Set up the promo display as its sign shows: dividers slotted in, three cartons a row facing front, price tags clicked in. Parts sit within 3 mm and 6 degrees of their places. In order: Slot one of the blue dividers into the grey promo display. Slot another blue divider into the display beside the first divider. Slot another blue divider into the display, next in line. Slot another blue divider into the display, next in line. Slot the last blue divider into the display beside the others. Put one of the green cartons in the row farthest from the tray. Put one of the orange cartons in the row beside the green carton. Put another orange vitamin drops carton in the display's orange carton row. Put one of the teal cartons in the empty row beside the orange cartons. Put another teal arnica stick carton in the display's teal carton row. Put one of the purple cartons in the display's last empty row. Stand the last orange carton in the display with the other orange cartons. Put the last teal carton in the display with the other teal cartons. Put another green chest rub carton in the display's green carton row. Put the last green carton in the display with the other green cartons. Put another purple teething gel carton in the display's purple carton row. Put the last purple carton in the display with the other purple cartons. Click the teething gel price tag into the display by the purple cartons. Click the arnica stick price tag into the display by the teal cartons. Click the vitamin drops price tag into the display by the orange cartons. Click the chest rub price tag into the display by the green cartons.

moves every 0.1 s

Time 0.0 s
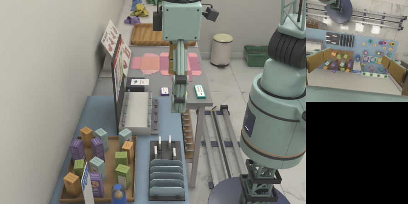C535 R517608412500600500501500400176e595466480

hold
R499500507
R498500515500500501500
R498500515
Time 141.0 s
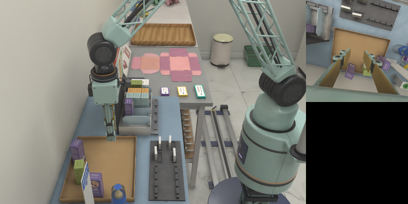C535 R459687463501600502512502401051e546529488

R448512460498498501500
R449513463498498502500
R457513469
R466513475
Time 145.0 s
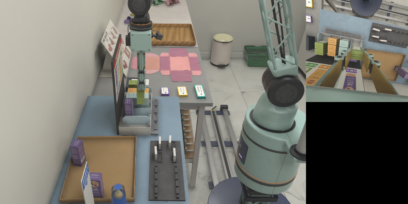C535 R488667528499600497505497400044e581509520

R507492568503502499500
R507494568503502499500
R507497568503502499500
R507499565
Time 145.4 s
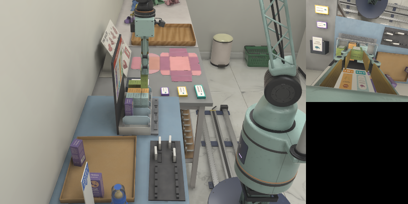C535 R491664556500600497502497400044e582510531

R506504555503501500500
R504509543
R502512526504501499500
R500512512503501499500
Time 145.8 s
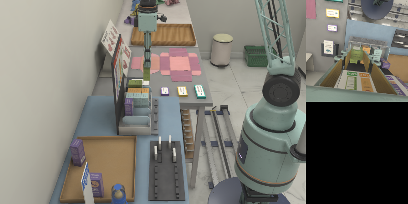C535 R493666575500600498501498400044e580511538

R499508503
hold
hold
R498513500
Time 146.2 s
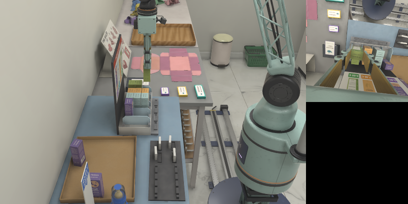C535 R492668575500600500500500400044e578512538

R497527500
R496538500
R497538500
R497535500
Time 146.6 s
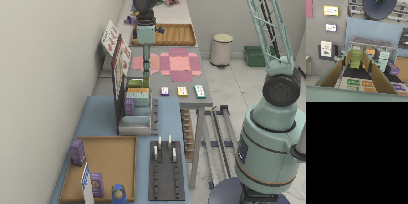C535 R491682575501600500500500400044e569516542

R498530500
R499524500
R500519500
R501514500
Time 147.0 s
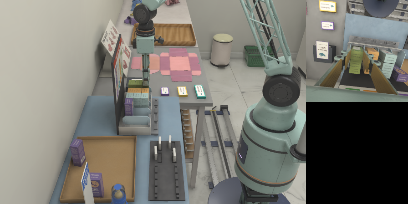C535 R490693575500600500500500400044e562520545

R501509500
hold
hold
hold
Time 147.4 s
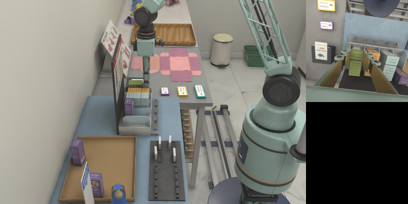C535 R491696575500600500500500400044e561521545

R500500500500500500510
R500500500500500500507
hold
hold
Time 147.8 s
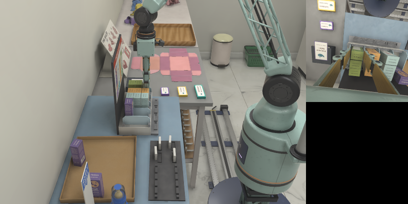C535 R491696575500600500500500400051e561521546

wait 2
R500495500
R500484500
R500473496500501500500
R499467489500503500500
